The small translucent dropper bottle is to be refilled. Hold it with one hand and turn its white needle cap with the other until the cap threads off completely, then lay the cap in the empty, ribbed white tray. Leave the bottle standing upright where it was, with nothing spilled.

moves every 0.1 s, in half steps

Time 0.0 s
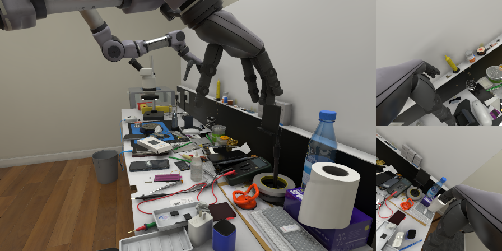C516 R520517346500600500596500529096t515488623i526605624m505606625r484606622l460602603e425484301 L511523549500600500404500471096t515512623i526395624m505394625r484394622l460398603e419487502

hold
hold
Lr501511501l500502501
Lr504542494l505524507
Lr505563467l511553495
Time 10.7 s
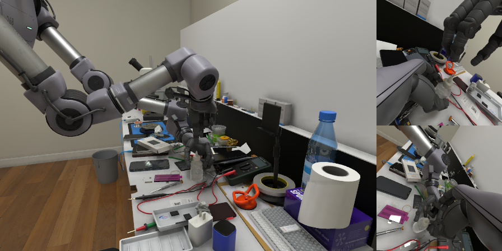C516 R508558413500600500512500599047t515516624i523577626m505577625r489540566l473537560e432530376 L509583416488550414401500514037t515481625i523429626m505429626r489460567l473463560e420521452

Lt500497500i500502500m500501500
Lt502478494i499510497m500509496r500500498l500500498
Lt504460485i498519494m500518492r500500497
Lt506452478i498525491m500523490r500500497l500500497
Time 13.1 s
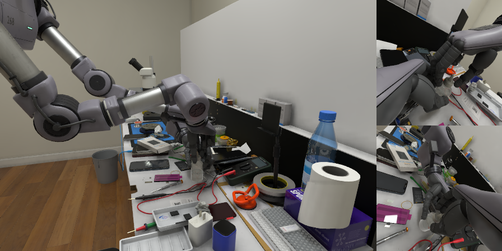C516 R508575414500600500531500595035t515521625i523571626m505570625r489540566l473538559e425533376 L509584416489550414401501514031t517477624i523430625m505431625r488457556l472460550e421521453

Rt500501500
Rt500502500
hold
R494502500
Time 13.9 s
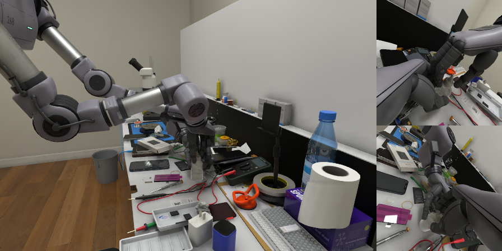C516 R508575414500600500531500595033t515523625i523571626m505570625r489540566l473538559e425533376 L509584416489550414401501514031t517477624i523430625m505431625r488457556l472460550e421521453

R500500500t500506500i499493500m500495500
Rt500506500i499493500m500495500
Rt500506500i499493500m500495500
Rt500501499i499493499m500495500
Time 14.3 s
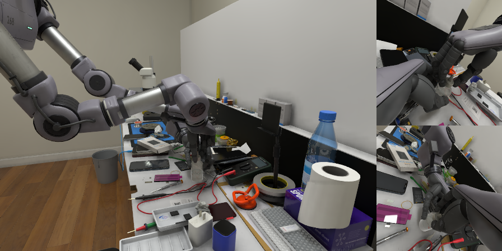C516 R508575414500600500531500595020t515528625i522562626m505564625r489540566l473538559e425533376 L509584416489550414401501514031t517477624i523430625m505431625r488457556l472460550e421521453

Rt500500499i499493499m500495500
Ri500497500m500495500
Ri500499500m500495500
Rm500495500
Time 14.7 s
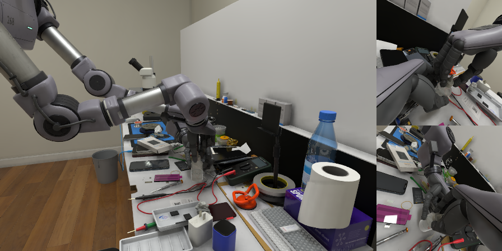C516 R508575414500600500531500595018t515526624i522559626m505559626r489540566l473538559e425533376 L509584416489550414401501514031t517477624i523430625m505431625r488457556l472460550e421521453

Rt501509498i499493498m500496498
Rt502525492i499485494m500489494r500500498l500500498
Rt503532488i499482493m500486492r500500497
R497500497t503532487i499482492m500486492r500500497l500500497
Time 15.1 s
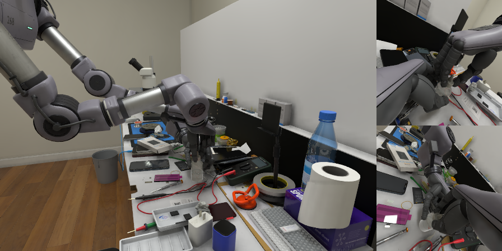C516 R508575414500600500531500595014t515529624i521558625m505558625r489540564l473538558e425533376 L509584416489550414401501514031t517477624i523430625m505431625r488457556l472460550e421521453

Rt504533487i498481492m500485492r500500497
Rt504533486r500500497l500500498
Rt505537484i498479491m500482491r500500497l500500498
R499500499500494500500t506541480i498476489m500480489r500500497l500500498
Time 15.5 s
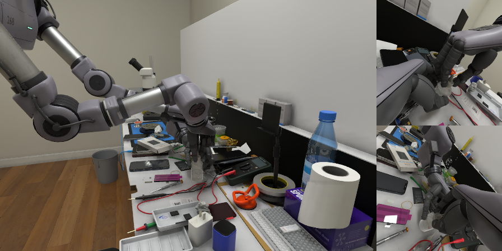C516 R508575414500600500530500595013t515529624i521558626m505558625r489540560l473538555e425533376 L509584416489550414401501514031t517477624i523430625m505431625r488457556l472460550e421521453

R497500497500482500500t506541479m500480488r500501497l500501498
R497500497500464500500l500501498
R497500497499448499500r500501498l500501498
R499500499500442500500
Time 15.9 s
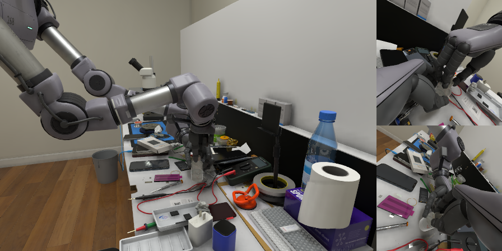C516 R508575414501600500503500600012t518530624i521558626m505557625r488541557l473539552e430531375 L509584416489550414401501514031t517477624i523430625m505432625r488457556l472460550e421521453

R497500500499442501500
R496498499499456501500t500540480i498474488m500481490r500502499l500501499
R496500499500478500500
hold
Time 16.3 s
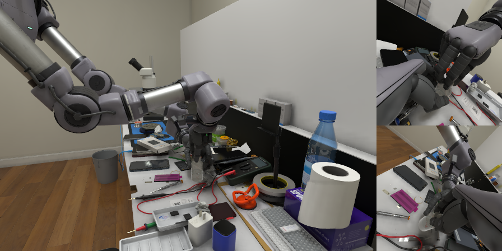C516 R508575414500600500479500598011t521531624i521558626m505556625r488543556l472540551e438528375 L509584416489550414401501513031t518477624i523430625m505432625r488457556l472460550e421521453

Rt497540480
hold
R496500499499490501500t496539480m500482489
R496500499499474501500
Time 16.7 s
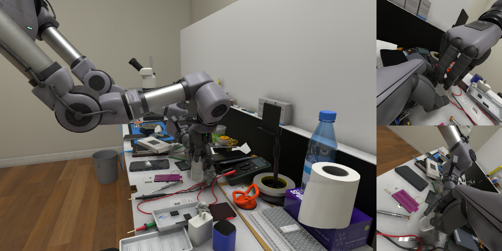C516 R508575414500600500474500597011t521531624i521558626m505556625r488543556l472540551e439527375 L509584416489550414401501513032t518477624i523430625m505432625r488457556l472460550e421521453

R497500500500464500500t495539480i498474487
R499500499500460500500
R499500499500466500500
Rt493539480i498477488
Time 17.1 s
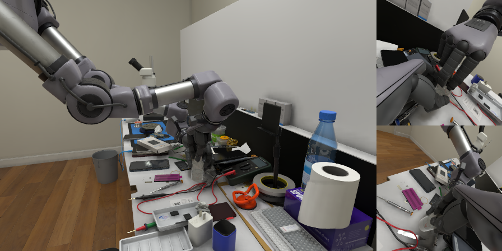C516 R508575414500600500452500588007t518533623i521551624m505559625r488543556l472540551e444523376 L509584416490550414401501513031t520476624i523429625m505432625r488457556l472460550e421521453

Ri498480490m500479488
Rt498531484m500475486
Rt500529485i499492496m500473485
R497502500t500516494i500496498m500486494
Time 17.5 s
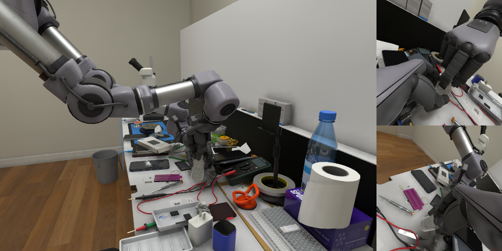C516 R507575414500600500451500587001t514536622i520544620m505561626r488543556l472540551e445523376 L510584417489550414401501513031t520475624i523428625m505431625r488457556l472460550e421520453

R494502497t500501500i500499499m500500501
R492502497t500500499i500500499m500501500
R492502497t500501499
R492502500t499501499i500501500m500501499
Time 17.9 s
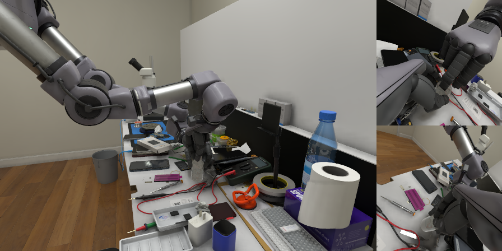C516 R506575413500600500451500587005t514534622i520545620m505563627r488543556l472540551e444524376 L509584416489550414401501513031t519476624i523428625m505431625r488457556l472460550e421521453

R494500500i500501500
Rt499497500i500505501m500505500
Rt500491501i501517503m500507499r500498504l500499504
Rt501487501i502520504m500506499r500499505
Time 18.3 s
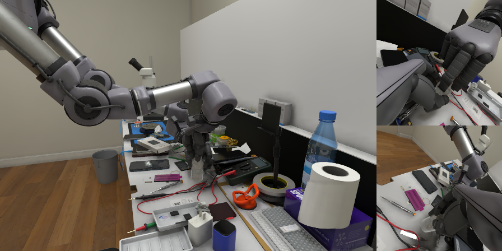C516 R506575413500600500452500587019t514528623i521556622m505569626r488542558l473539553e443524376 L509584416489550414401501514031t519476624i523429625m505431625r488457556l472460550e421521453

Rt501487502i501517504r500499505l500499505
Rt501496501i501509502r500499505l500499504
R500502500499502501500t500502501i500505501r500499505l500499504
R504502504499506501500r500499504
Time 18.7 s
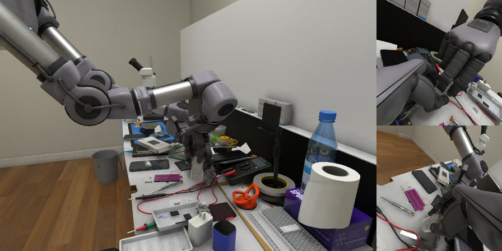C516 R507575413500600500452500588033t515522624i522569625m505571625r489541564l473538559e443524376 L509584416489550414401502514031t518476624i523429625m505431625r488457556l472460550e421521453

R507502507500514500500
R507502507500524500500
R504504504500548500500
R501502501500580500500
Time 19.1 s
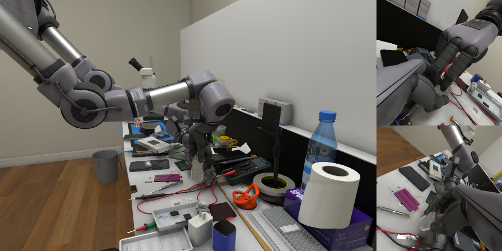C516 R509575414500600500477500597032t515523625i523570625m505571625r489540566l473538559e441525375 L509584416489550414401502514031t519476624i523429625m505431625r488457556l472460550e421521453

R496502501500594500500
R494502500500588500500
R497502500501562499500 Lt504454477m500524488
R497502500501532499500
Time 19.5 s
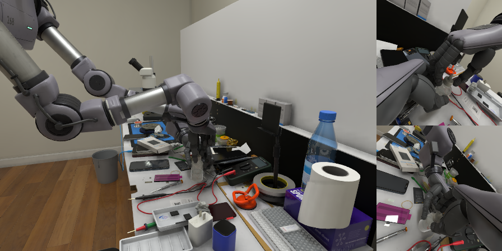C516 R508575414500600500529500596032t515523625i523570625m505571625r489540566l473538559e426532376 L509584416489550414401502514031t518476624i523429625m505431625r488457556l472460550e421521453

hold
hold
hold
R497500497t500504500i500497500m500496500
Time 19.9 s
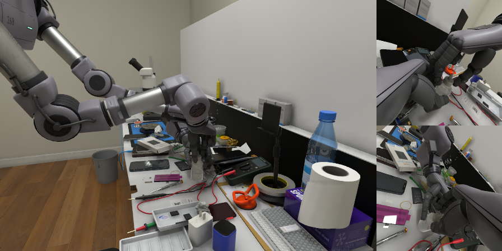C516 R509575415500600500531500595032t515523625i523570625m505571625r489540566l473538559e425533376 L509584416489550414401502514031t518476624i523429625m505431624r488457556l472460550e421521453

R497498497t500506500i500495500m500495500
R497498497m500495500
Rt500505500i500495500m500495500
Rt500500499i500495500m500495500
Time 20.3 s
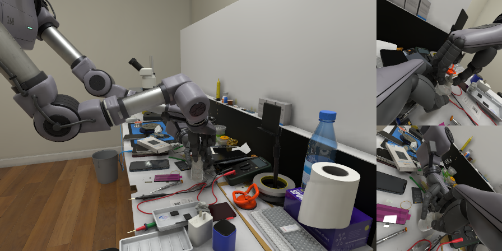C516 R509574414500600500531500595020t515528625i522564625m505564625r489540566l473538559e425533376 L509584416489550414401502514031t519476624i523429625m505431624r488457556l472460550e421521453

Rt500499500i500495500m500495500
Ri500495500m500495500
Ri499495500m500495500
Rt500502500i500499500m500499500
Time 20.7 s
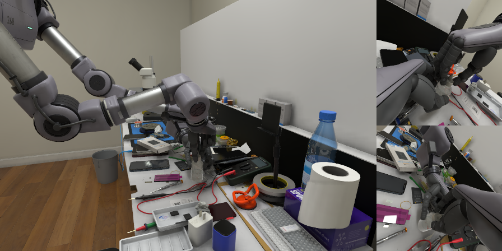C516 R509574414500600500531500595018t515526625i522559626m505559626r489540566l473538559e425533376 L509584416489550414401502514031t519476624i523429625m505431624r488457556l472460550e421521453

Rt502519495i499492497m500493496r500500499l500500499
Rt504535486i499485493m500486492r500500497l500500497
Rt506543477i498478489m500480488
Rt505542479r500500497l500500498 Lt505454477m500524490
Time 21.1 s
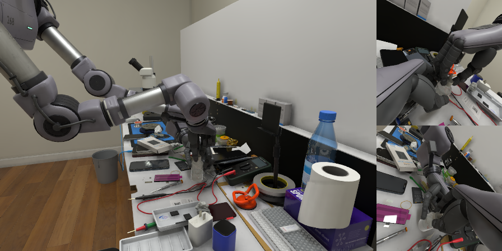C516 R509575414500600500531500595013t515531624i522559625m505559625r489540563l473538557e425533376 L509584416489550414401502514031t519476624i523429625m505431624r488457556l472460550e421521453

Rt505541479i498477490m500479489r500500497l500500498
R497500500500498500500l500500498
R497500500500486500500r500500497l500500498
R496500499500472500500
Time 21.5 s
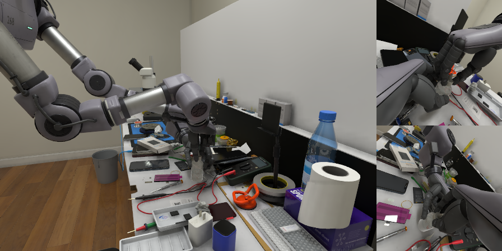C516 R508574414500600500525500597013t515531624i521559625m505559625r489540559l473538554e426533376 L509584416489550414401502514031t520476624i523429625m505431625r488457556l472460550e421521453

R496500499499456501500m500479488r500501497l500501498
R496500499499444501500
R497500500500444500500
R497500500500454500500i498477489r500501499l500501498
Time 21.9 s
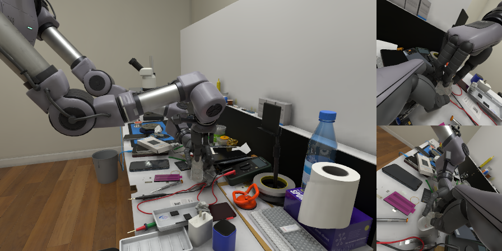C516 R509575414500600500489500599012t520531624i522559626m505557625r488541557l473539553e435529374 L509584416489550414401502513031t520476624i523429625m505431624r488457556l472460550e421521453

R496500499500474500500
hold
Rt497540479m500482489r500501499l500501499
R494500500499498501500
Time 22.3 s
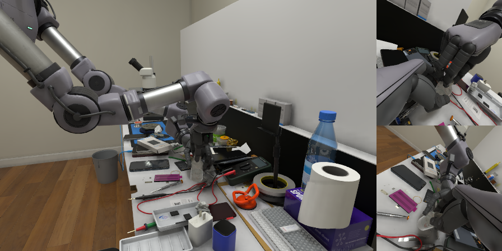C516 R509575414500600500481500598011t521531624i522559626m505556625r488542556l472540551e438528374 L509584416489550414401502513031t520476624i523429625m505432624r488457556l472460550e420521453

hold
R496500501
R496500501500498500500t495540479
R494500500500486500500
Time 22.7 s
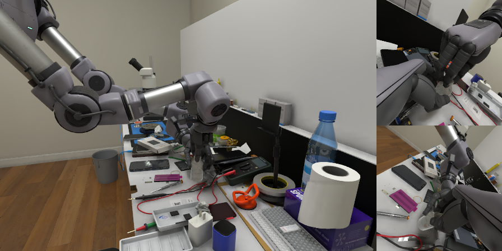C516 R509575414500600500480500598012t521531624i522559626m505557625r488543556l472540550e438527375 L509584416490550414401502513031t521477624i523429625m505432624r488457556l472460550e420521453

R494500500501474501500
R494500500501466501500
R497500500500466500500
R497500500500478500500t495539479i498479490m500479488
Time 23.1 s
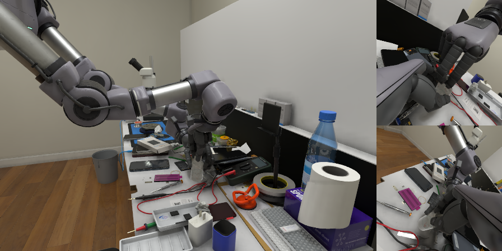C516 R508574414500600500461500592011t520532624i521557625m505558625r488543556l472540550e443524376 L509584416490550414401502513031t522477624i523429625m505432624r488457556l472460550e421521453

hold
Rt494539480 Lt500453477m500522491
Rt498536481i499488494m500474485
Rt500526489i500499500m500477489
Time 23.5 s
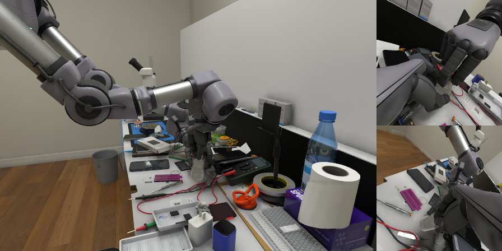C516 R508574414499600501458499591001t512537622i520543619m505564627r488543556l472540550e444524376 L509584417490550414401501513031t522475624i523428625m505431625r488457556l472460550e421521453

R503500500t501507497i500505502m500490496
R506500500499502499500t502497500i501507503m500498499
R506502500499508499500t501498500m500498499
R504502501500518500500t501498500i501506503m500498499 Lt500456478m500524489
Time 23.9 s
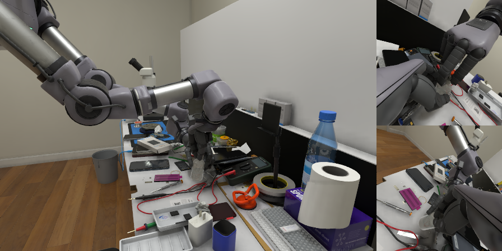C516 R508574414500600500461500592007t514533622i520545619m505566627r488543556l472540550e444524376 L509584417489550414401501513031t522475624i523427626m505431625r488457556l472460550e421520453

R501502501500540500500i501507503m500498499
R501502501499566499500t500497500i501510503m500500499
R499502501499590499500t500493501i502520505m500503498r500499503l500499503
R499500501500602500500t500493501i502528506m500503497r500499505l501498505 Lt499457479i497531489
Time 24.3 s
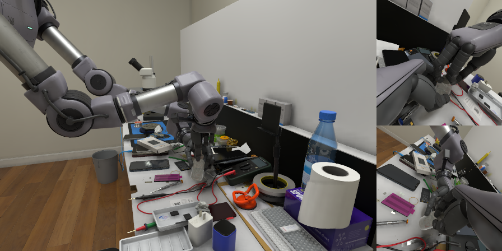C516 R508574414499600499509501600016t514529623i521548619m505572627r488542557l472540552e434530374 L509584417489550414401501513031t522474623i523427626m505431625r488457556l472460550e421520453

R501500501501570499500t501495502i503532507m500500497r500499505l501497506
R503502500501530499500i503534506m500496497r500499505l500499505 Lt500457478i497530490
R503502497i501515502m500497500r500499505l500500504
Ri500495500r500499504
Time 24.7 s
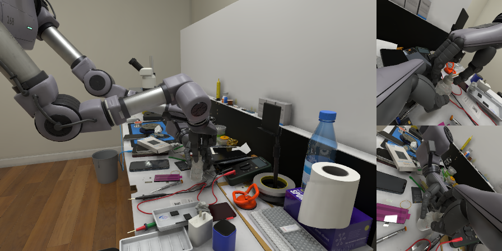C516 R509574414499600500531500595035t515525625i524581626m505569625r489541564l473538559e426533376 L509584416489550414401501514031t520476624i523428626m505431625r488457556l472460550e421521453

Rt500504500i500498500m500501501r500499503
Rt500506500i500496500m500498501
R497500500i500496500m500496501
Rt500504500i499493500m500495500 Lt503454477m500523490
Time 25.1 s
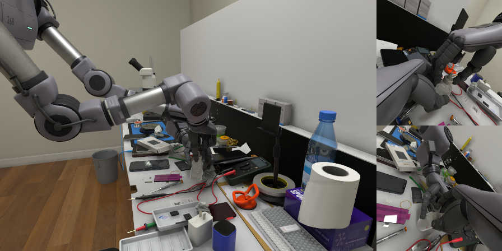C516 R509574414499600500531500595026t515529625i523574626m505567626r489540566l473538559e426533376 L509584416489550414401501514031t520476624i523428626m505431625r488457556l472460550e421521453

Rt500499499i499493499m500494499
Ri499493499m500494499
Rt500498500i499494500m500495500
Rm500495500
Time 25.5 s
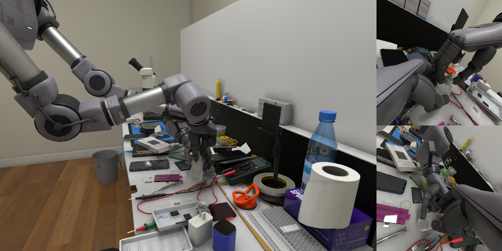C516 R509574414499600500531500595021t515527624i522565625m505561626r489540566l473538559e426533376 L508584416489550414401501514031t520476624i523428626m505431625r488457556l472460550e421521453

Rt500499500i500495500m500501500
R497502500i499494500
Ri499494500
Ri499494500
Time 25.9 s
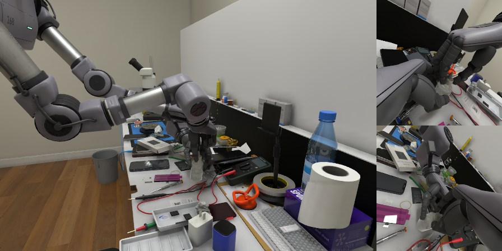C516 R509574414499600500531500595019t515527624i522560626m505562625r489540566l473538559e426533376 L508584416489550414401501514031t520476624i523428626m505431625r488457556l472460550e421521453

Rt500504499i500498499m500498499
Rt501508499i500496498m500496499r500500498l500500499
R496502499500496500500r500500497l500500497
R497500500500482500500t501507498m500497499r500500497
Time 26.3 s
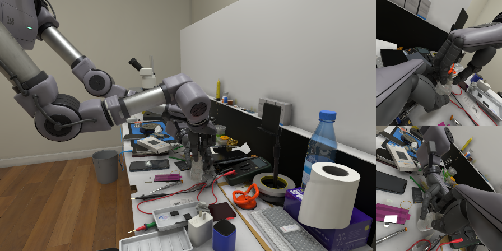C516 R509574414500600500529500596016t515528624i522560625m505560625r489540564l473538557e426533376 L508584416489550414401501514031t520476624i523428626m505431625r488457556l472460550e421521453

R497500500500464500500t501509498i500495498m500497498r500500497l500500498
R497500500500432500500t501510497i500494498m500496498r500500497l500500498
R497502500500404500500t500510498r500500497l500500498
R499500499500390500500r500500497l500500498
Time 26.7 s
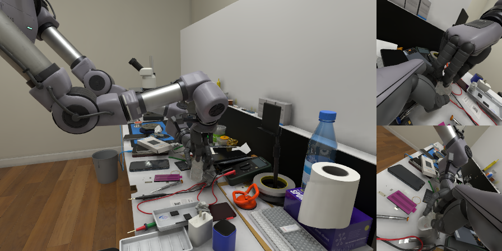C516 R509574414500600500476500597015t518529624i522559625m505560624r489540560l473538555e437528375 L509584416489550414401501513031t521476624i523428626m505431625r488457556l472460550e421521453

R499500499500388500500t498512497i499493498m500495498r500501497l500501498
R497500500501390501500t497513496r500501497l500501498 Lt503454477m500522491
R499498501501396501500t496512496i499493497m500493497l500501498
R499498501499416501500t494511496r500501498l500501498
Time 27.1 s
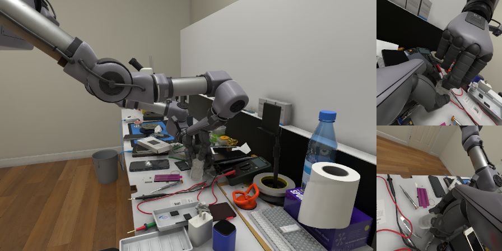C516 R509574414500600501416500555010t519533623i521555624m505560625r488541557l473539552e455512382 L509584417489550414401501513031t522475624i523428626m505432625r488457556l472460550e421521453

R499500501499436501500i500496499m500492497
R497500503500452500500
R499498501499472499500t493508498i500500501m500491496r500501500
R496500501499488499500t498510497i500497499m500492497l500501500
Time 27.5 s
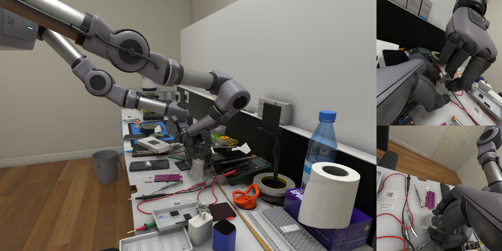C516 R509574414499600500404500530006t519535623i521553624m505560625r488542556l472540551e464495388 L509584417489550414401501513031t522475624i523428626m505432625r488457556l472460550e421521453

hold
hold
R497502500500500500500
hold
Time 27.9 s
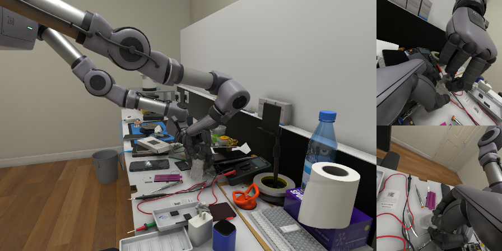C516 R509574413499600500404499529004t520537622i521552623m505560625r488543556l472541551e465494388 L509584417489550414401501513031t522475624i523428626m505432625r488457556l472460550e421521453

hold
hold
hold
R499500504500504500500
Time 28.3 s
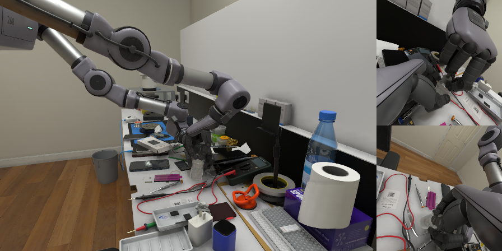C516 R509574413499600500404499529004t520537622i521552623m505560625r488543556l472541551e465494388 L509584417489550414401501513031t522475624i523428626m505432625r488457556l472460550e421521453

R499500507500512500500t496503500i500504501m500496499r500499503l500499502
R500500506500530497500t495494501i501512502m500504500r500497506l501497506
R497500503500544497500t495489502i501515502m500507500r500499507l500499506
R496502501500564500500t495489501i501513501m500507499r500499506l500498506
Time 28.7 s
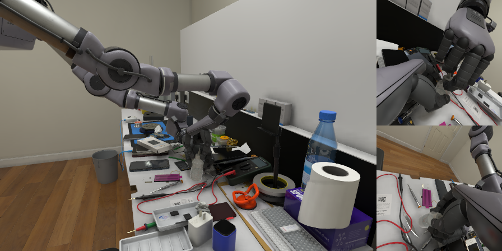C516 R509574414500600500411500545018t518530624i522562625m505565625r489540562l473538556e459505385 L509584417489550414401501513031t522475624i523428626m505431625r488457556l472460550e421521453

R499502501500584500500t496492501i501506501r500500505
R496504501500598500500t498497500i500502500m500501500l500499502
R493504499500604500500t499500500r500500501
R496504499501604501500t501502500
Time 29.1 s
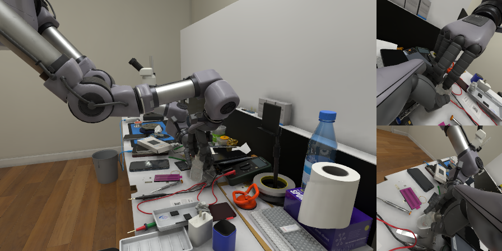C516 R509574414500600499465501593029t514524624i522568625m505568625r489540566l473537560e445522377 L509584416489550414401501514031t522475624i523428626m505432625r488457556l472460550e421521453

R497502500501606501500
R496502501500596500500
R494502500501576499500
R497500500501550499500
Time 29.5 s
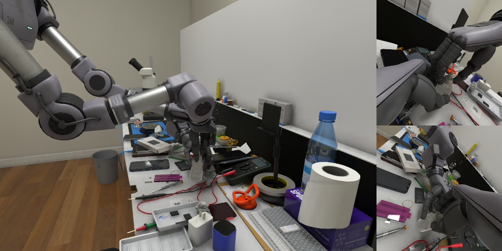C516 R509574414500600500525500597028t515525625i522568625m505568625r489540566l473537560e428532375 L509584416489550414401501514031t522475624i523428626m505432625r488457556l472460550e421521453

R499500499500524500500
hold
R497502500
hold
